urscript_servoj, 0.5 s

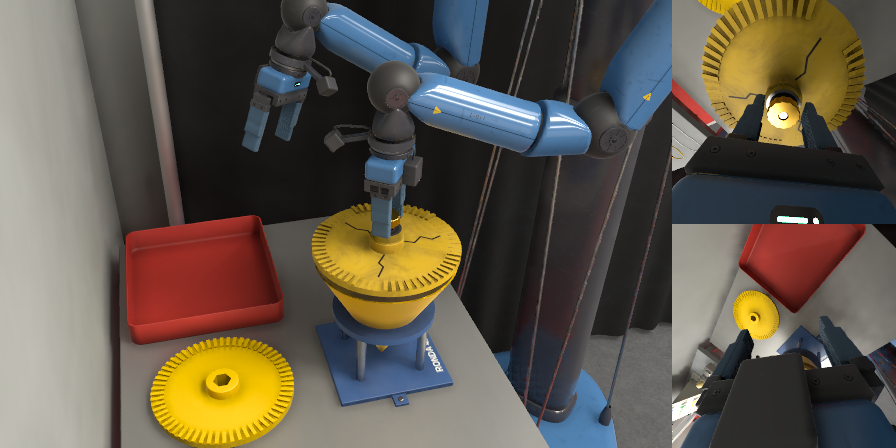R joints 28 -6 130 0 -105 52, 395 -380 359, 29 -15 -95, -95 -20 -25, 94. L joints -47 18 91 0 -109 155, 393 -122 299, 0 0 -100, -95 -30 0, 51. Torso joints 845. Base. Camera 1176 433 941, -63 -53 -56, -65 76 0
servoj([0.4805, -0.1032, 2.2660, -0.0010, -1.8345, 0.9034]) # right
rq_move(0) # right
servoj([-0.8240, 0.3155, 1.5808, -0.0018, -1.8965, 2.6992]) # left
rq_move(116) # left
set_torso([0.845])
set_base([0.000, 0.000, 0.0000])

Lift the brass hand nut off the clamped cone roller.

servoj([-0.8236, 0.3155, 1.5807, -0.0017, -1.8946, 1.6556]) # left
set_base([0.000, 0.000, 0.0002])
